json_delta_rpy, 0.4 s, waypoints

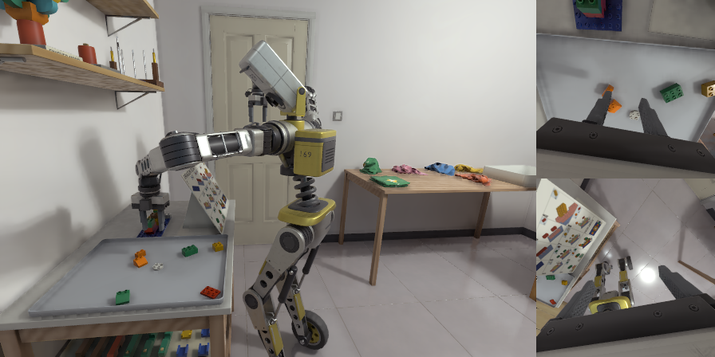R 345 -205 466, 0 0 -100, 0 -100 0, 110. L 340 446 108, 0 0 -100, -86 -51 0, 48. Base. Camera -447 936 503, 52 -82 -25, -84 -54 1

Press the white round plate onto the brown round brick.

{"right": {"position": {"x": 0.1, "y": 0.0, "z": -0.1}}, "left": {"position": {"x": -82.3, "y": 50.3, "z": -34.5}, "rotation": {"roll": -0.2, "pitch": 0.1, "yaw": -3.2}}, "base": {"forward": 0.0, "left": -0.1, "turn_left": 0.0}}
